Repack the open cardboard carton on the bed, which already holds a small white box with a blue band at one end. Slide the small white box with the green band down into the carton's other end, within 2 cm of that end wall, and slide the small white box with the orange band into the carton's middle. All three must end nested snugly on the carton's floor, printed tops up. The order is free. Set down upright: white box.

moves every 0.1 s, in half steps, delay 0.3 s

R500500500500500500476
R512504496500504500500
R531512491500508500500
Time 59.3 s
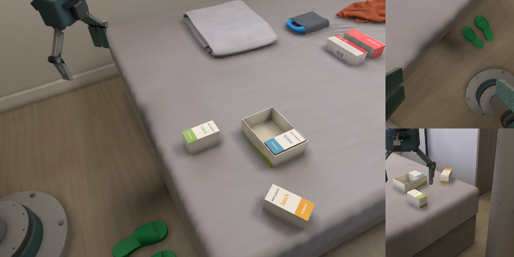C547 R410612430500600500464500407164e324419388

R552520486500512500500
R568526479500518500500
R581532475500522500500
R587534474498522498500
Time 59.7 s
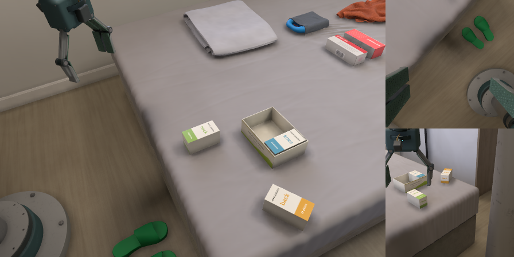C547 R415614428500600500461500408141e327420388

R591534474498522498500
R593536471500524498500
R593536471499524496500
R591534472497524496500
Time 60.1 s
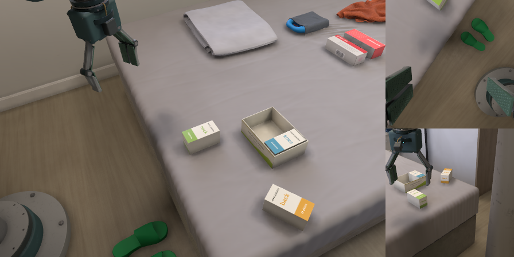C547 R432621423499600500446500416140e341427389

R593536471497524496500
R593538473499524496500
R589540474499524496500
R587546474499524496500
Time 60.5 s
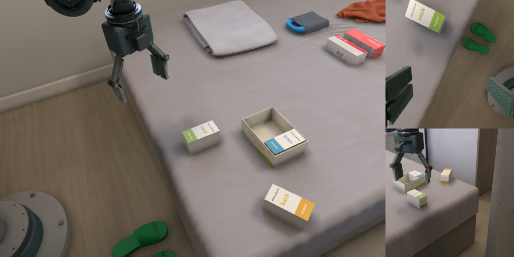C547 R450628417499600500433499426140e357437388

R583554477499524496500
R579560475497524496500
R568562479497520496500
R554560485499518496500
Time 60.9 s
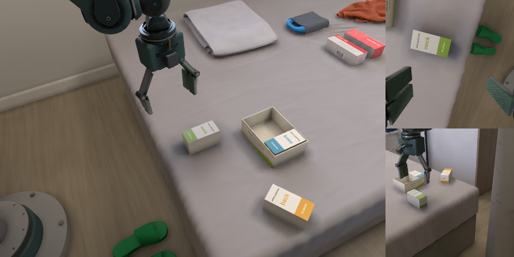C547 R473639410499600501419499442140e371449386

R541550488499516496500
R529536491500512498500
R516520498
R506508499
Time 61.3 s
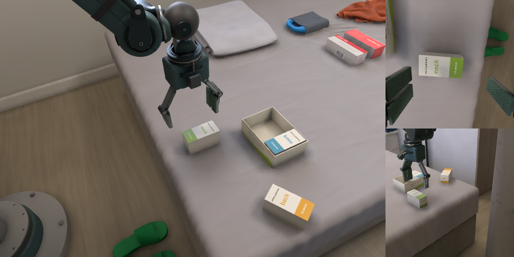C547 R487652406499600500411499455140e384463385

R500502500
R500500500500500498500
hold
R503508504
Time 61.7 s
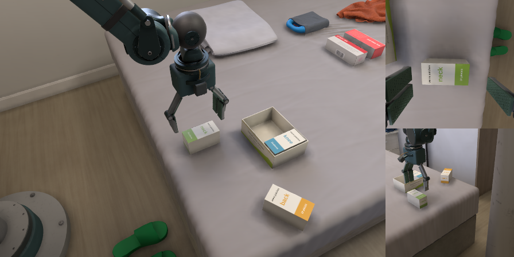C547 R490656405499600500409499459140e388469385

R505520505
R507532507500502500500
R507540507
R507540505
